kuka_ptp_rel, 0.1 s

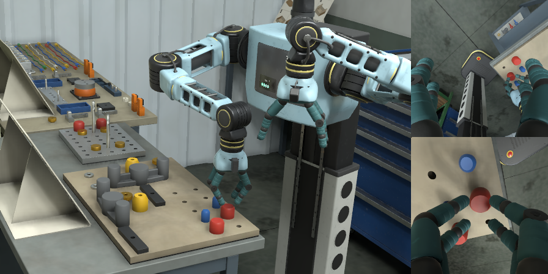R joints 81 4 -96 94 -100 84 121, 372 74 77, 0 0 -100, -86 51 0, 24, tips 19 -20 131, 19 20 131, -19 20 131, -19 -21 131. L joints 116 66 -90 102 106 -110 164, 433 318 334, 0 0 -100, 57 -82 0, 112, tips 19 66 131, 19 -66 131, -19 -66 131, -19 66 131. Torso joints 753. Base. Camera 1522 1199 831, -64 -68 -35, -74 67 5

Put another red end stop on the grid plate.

R: PTP_REL {A1 -0.41, A2 0.02, A3 -0.44, A4 -0.09, A5 -0.44, A6 -0.45, A7 0.01}
R: GRIP(26.0)
R: SET_thumb({thumb_x 0.3, thumb_y -2.0, thumb_z 0.2})
R: SET_index({index_x 0.0, index_y 2.2, index_z 0.1})
R: SET_middle({middle_x 0.0, middle_y 1.5, middle_z 0.1})
R: SET_ring({ring_x 0.0, ring_y -1.0, ring_z 0.0})
